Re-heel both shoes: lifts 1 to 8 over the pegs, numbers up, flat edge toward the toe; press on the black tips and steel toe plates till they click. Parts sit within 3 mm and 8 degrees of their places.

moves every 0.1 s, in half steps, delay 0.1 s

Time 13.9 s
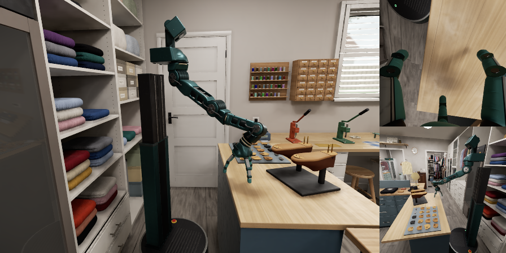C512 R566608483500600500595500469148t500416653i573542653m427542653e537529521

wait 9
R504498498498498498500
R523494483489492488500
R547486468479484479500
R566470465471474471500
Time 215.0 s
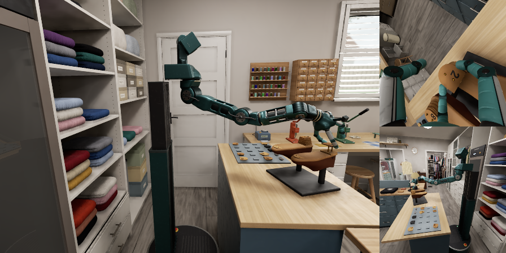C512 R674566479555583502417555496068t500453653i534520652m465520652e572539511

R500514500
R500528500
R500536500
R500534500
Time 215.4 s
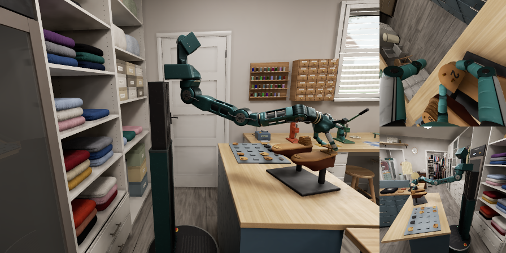C512 R674570478555583502417555496068t500453653i534520652m465520652e572540511

R500526500
R500516500
hold
Ri499500500m502499500
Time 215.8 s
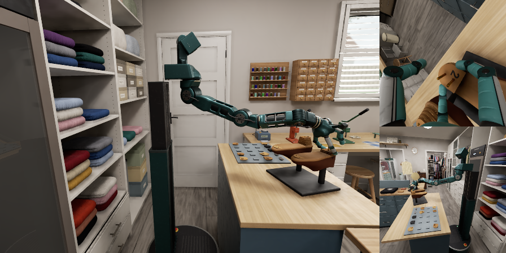C512 R674574479556583502417556496068t500453653i534520652m465520652e572541511

Rm503498500
Ri498499500m505497500
Rt500508500i505503500m499500500
Ri509505500m496502500
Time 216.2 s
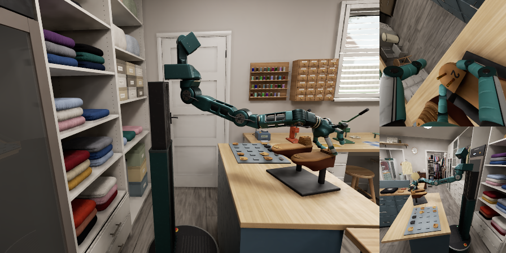C512 R674574479555583502417555496069t500453653i536521653m465520653e572541511

Ri512507499m493504500
R500502500i507504499m491505499
Ri499500500m496502500
Ri495497500m501500500
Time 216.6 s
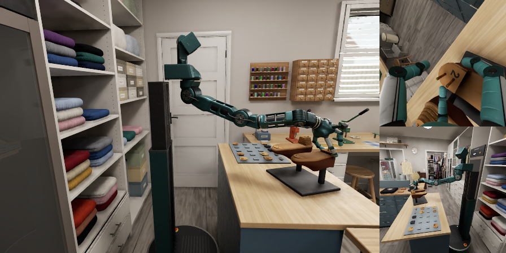C512 R674575479555583502417555496077t500461653i546526652m458524652e571541511

hold
hold
hold
hold
R500468500
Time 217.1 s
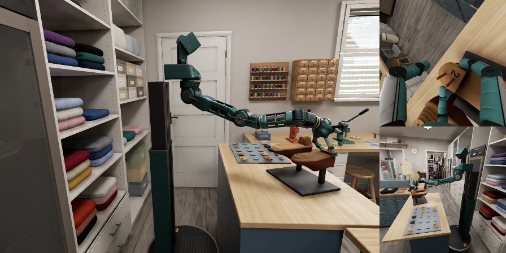C512 R674575479555583502417555496072t500461653i541524652m459523653e571541511

R500436502498500502500
R503430507478492507500
R503454515458482513500
R506476520445474516500
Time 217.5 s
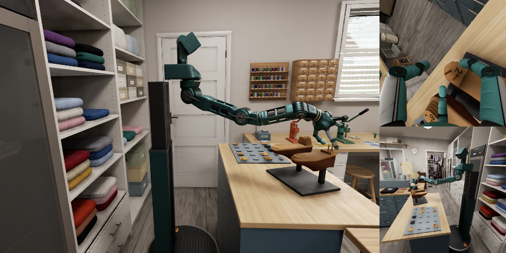C512 R674565479554584498416553491072t500461653i541524652m459523653e573538512

R507496522438468519500
R509504523436466521500
R509506523436466519500
R511506525436464519500
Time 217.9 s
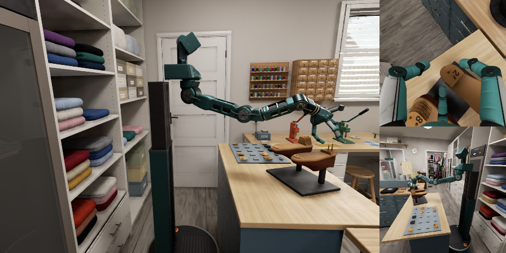C512 R675563482546585476416534459072t500461653i541524652m459523653e577537518

R512508527438462519500
R515506532440460519500
R516510536441460518500
R518510541441458518500
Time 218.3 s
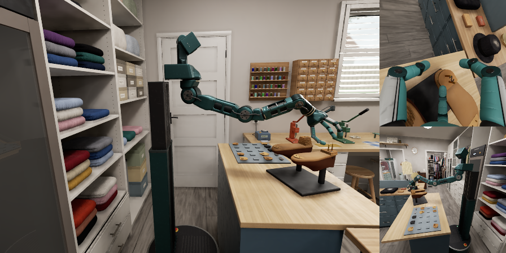C512 R678564487546572449432492427072t500461653i541524652m460523653e580538526

R517510545443458518500
R518510549443456518500
R518510555445454518500
R519510560444454520500
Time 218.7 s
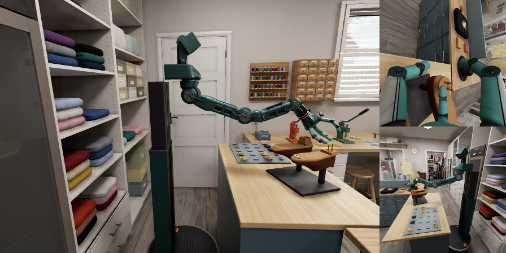C512 R682565496556554437459452422072t500461653i541524652m460523653e581542534

R517512563446454521500
R516514567446452521500
R513516571448452521500
R512520576448452523500
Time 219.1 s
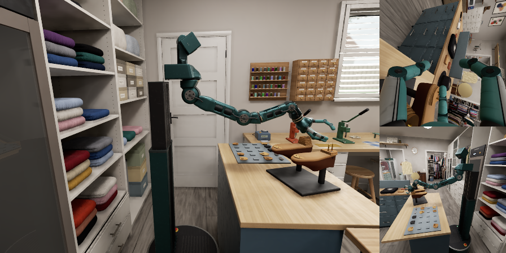C512 R686567509571539440493420440072t500461653i541524652m460523653e581546542

R509524578450450524500
R505526579451450526500
R501524580451450526500
R494524583451452526500
